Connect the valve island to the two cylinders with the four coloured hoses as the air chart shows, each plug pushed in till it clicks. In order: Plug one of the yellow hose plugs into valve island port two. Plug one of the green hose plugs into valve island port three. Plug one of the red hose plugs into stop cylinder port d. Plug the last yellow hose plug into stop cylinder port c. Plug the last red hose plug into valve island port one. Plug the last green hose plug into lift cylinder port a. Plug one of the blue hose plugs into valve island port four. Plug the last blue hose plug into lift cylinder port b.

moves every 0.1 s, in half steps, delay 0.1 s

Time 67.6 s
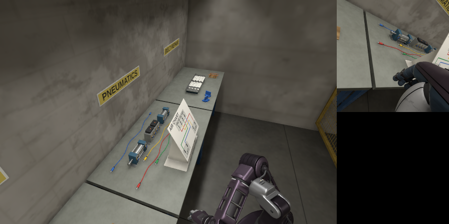C534 R533714340500600500454500589081t513490603i518589604m503590605r489590602l476588586e586644365

hold
R500498500
R500492500e500492500
R500482500e500482500
R500472500e500470500
R500464500e500462500
R500454500e500456500
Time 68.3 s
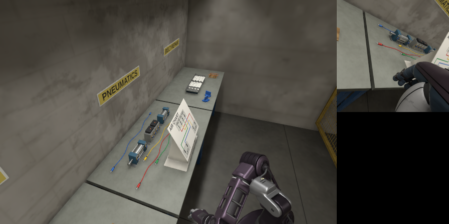C534 R533711340500600500454500589081t513490603i518589604m503590605r489590602l476588586e586641365

R498446499e502452501
R498440499e504450502
R498446499e502450501
R500448500e502450501
R500452500e500452500
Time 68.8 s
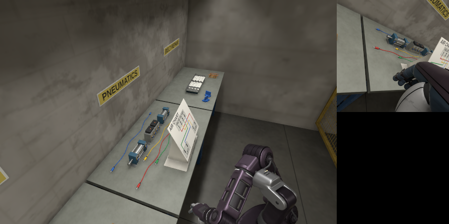C534 R533699340500600500454500589081t513490603i518589604m503590605r489590602l476588586e587630366

R500452500e500452500
R500454500e498452499
R500454500e500452500
R500454500e500452500
R498452499e500452500
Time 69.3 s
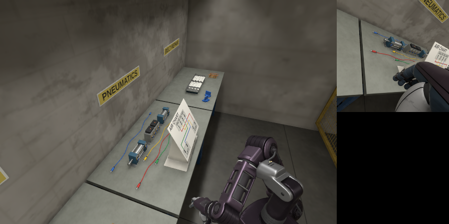C534 R533688340500600500454500589081t513490603i518589604m503590605r489590602l476588586e587619366

R498452499e500452500
R498450499e500452500
R500452500e500452500
R500454500e500452500
R500452500e500452500
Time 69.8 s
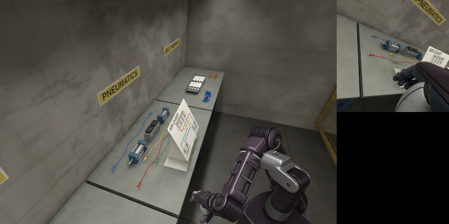C534 R533676340500600500454500589081t513490603i518589604m503590605r489590602l476588586e587608366

R500452500e500452500
R500452500e500452500
R500452500e500452500
R500450500e500452500
R498452499e500452500
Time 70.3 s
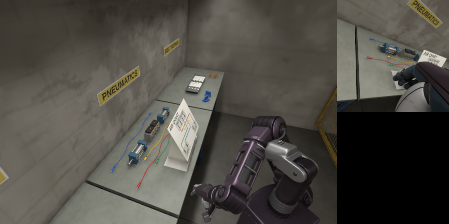C534 R533665340500600500454500589081t513490603i518589604m503590605r489590602l476588586e587597366

R498454499e500452500
R500454500e500452500
R500454500e500452500
R500452500e500452500
R500454500e498452499
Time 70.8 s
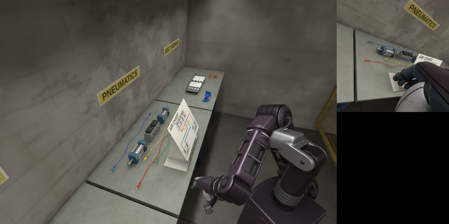C534 R533654340500600500454500589081t513490603i518589604m503590605r489590602l476588586e587585366

R500454500e498452499
R498458499e496452498
R498466499e495456497
R498474499e496466498
R499484502e497480501
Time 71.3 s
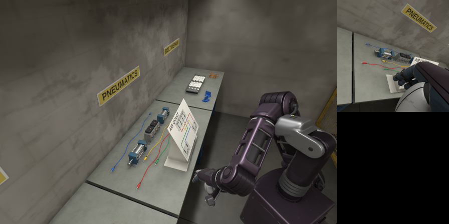C534 R533644340500600500454500589081t513490603i518589604m503590605r489590602l476588586e586574365

Re502494501
hold
hold
hold
hold
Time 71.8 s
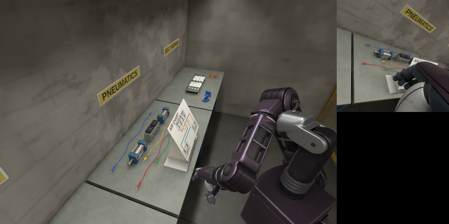C534 R533642340500600500454500589081t513490603i518589604m503590605r489590602l476588586e586572365

hold
R496496507494506503500
R490492522485520508500
R481488544469538515500e511512560
R474488570456556519500e517522588
R469494601442574524500e525538615
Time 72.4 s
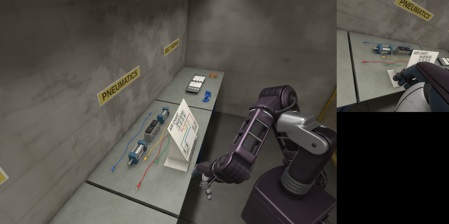C534 R530640344492599488468509594081t513490603i518589604m503590605r489590602l476588586e587573370

R472508633433594523500e535554630
R480530661428612521500e546576643
R497562684423628513500e558600646
R519602698421640503500e571620640
R550646703422652490500e584640628
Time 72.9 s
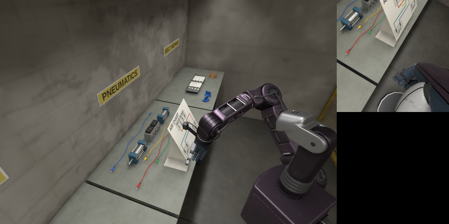C534 R525646378451578460539560570081t513490603i518589604m503590605r489590602l476588586e596587401

R586686688426656477500e595652607
R624716659431656463500e603656582
R656730619437650453500e609652556
R682730579443640445500e610642531
R693714537451624440500e610624511
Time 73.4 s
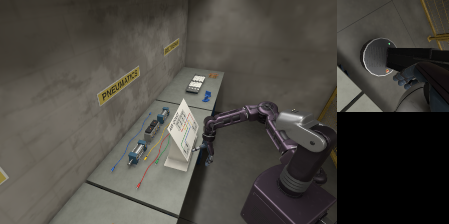C534 R550693418437577492570552450081t513490603i518589604m503590605r489590602l476588586e619622424

R690688504459608440500e600604495
R674654479467590444500e587582485
R643614470475568453500e568558484
R604576471483548464500e546540486
R558540481491526479500
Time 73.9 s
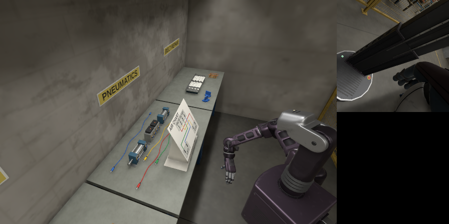C534 R592732418475597501522507403081t513490603i518589604m503590605r489590602l476588586e641645423

R524514490
R505502496499502497500
hold
hold
hold
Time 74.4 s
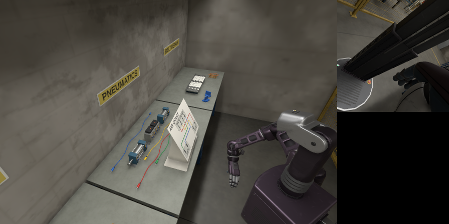C534 R597735416481598500515503401081t513490603i518589604m503590605r489590602l476588586e645648422

hold
R497498496
hold
R497498496
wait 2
E498504
E489524
E474555
E459589
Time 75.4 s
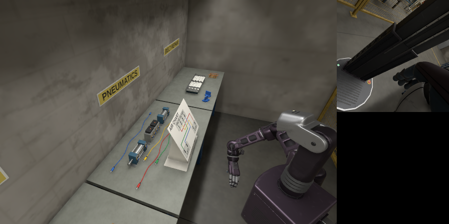C534 R597735416481598500515503401081t513490603i518589604m503590605r489590602l476588586e645648422

E449612
E447616
E454599
E469566
hold
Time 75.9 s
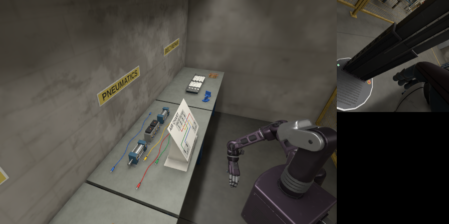C534 R597735416481598500515503401081t513490603i518589604m503590605r489590602l476588586e645648422

hold
hold
hold
hold
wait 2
B502498501
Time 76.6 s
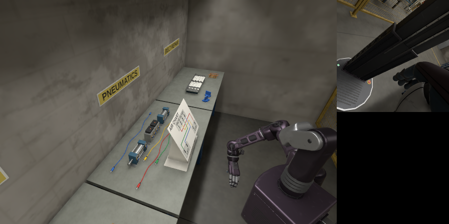C534 R597735416481598500515503401081t513490603i518589604m503590605r489590602l476588586e645648422

B505494503
B509488505
B512482508
B516477510
B520472512
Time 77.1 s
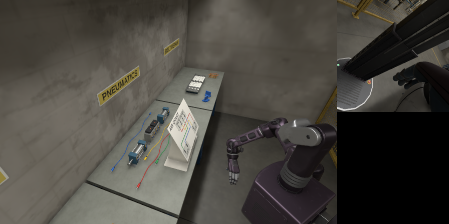C534 R598735422481598500517503401081t513490603i518589604m503590605r489590602l476588586e646648428

B524468514
B528463517
B531459518
B534455520
B536452522
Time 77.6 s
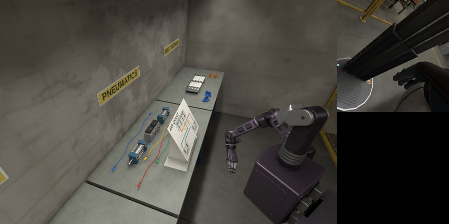C534 R602735443481598499522503403081t513490603i518589604m503590605r489590602l476588586e649648449

B539448524
B541445525
B543442525
B544442526
B546439527
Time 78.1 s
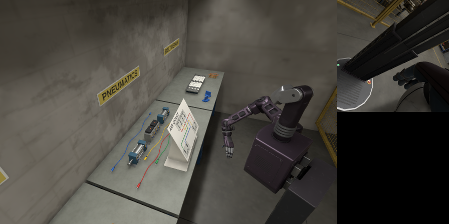C534 R605735474481598497530503405081t513490603i518589604m503590605r489590602l476588586e651648484

B546439528
B546438528
B547438528
B547438528
B547438528
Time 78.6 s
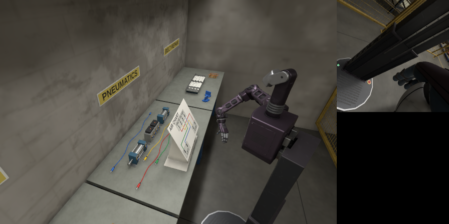C534 R605735510482598495540503408081t513490603i518589604m503590605r489590602l476588586e650648524

B545440527
B544441526
B542444525
B541446524
B539449523
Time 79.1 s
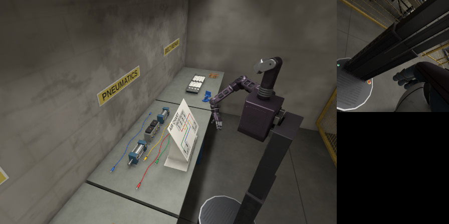C534 R602735545482598493548503412081t513490603i518589604m503590605r489590602l476588586e645648563

B536452522
B533456520
B529460518
B526464516
B523469514
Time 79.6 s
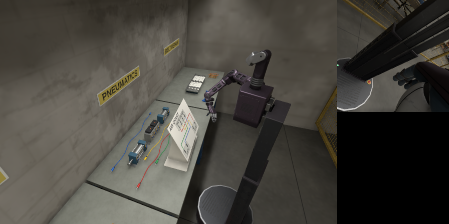C534 R597735571483598492554503416081t513490603i518589604m503590605r489590602l476588586e639648594

B520474511
B516479509
B511484507
B507489505
B504494503
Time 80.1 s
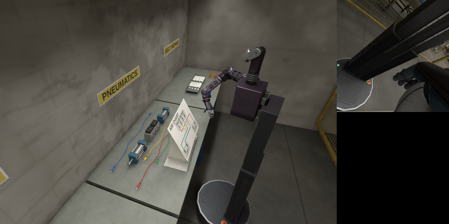C534 R594735584483598491557502418081t513490603i518589604m503590605r489590602l476588586e635648609

B505497503
B511494508
B520488515
B531482524
B540477530
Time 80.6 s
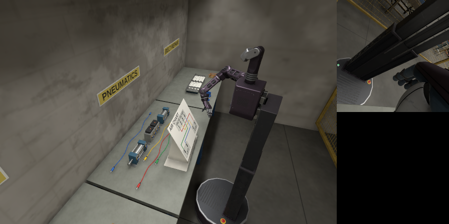C534 R589735588483598492560503420081t513490603i518589604m503590605r489590602l476588586e630648615

B549473536
B555470540
B559468544
B561467546
B562466546
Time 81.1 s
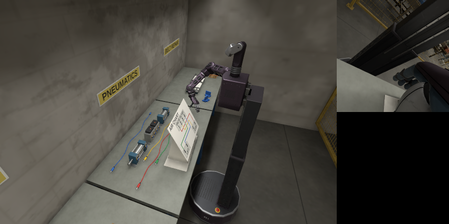C534 R562735608485598489570503429081t513490603i518589604m503590605r489590602l476588586e601648639

B560467545
B556469542
B552471539
B546474534
B538479529
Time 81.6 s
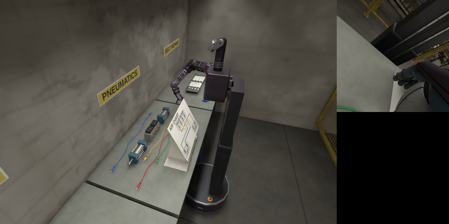C534 R530735625487598487580503440081t513490603i518589604m503590605r489590602l476588586e563648661

B528484522
B518490513
B508495505
hold
hold
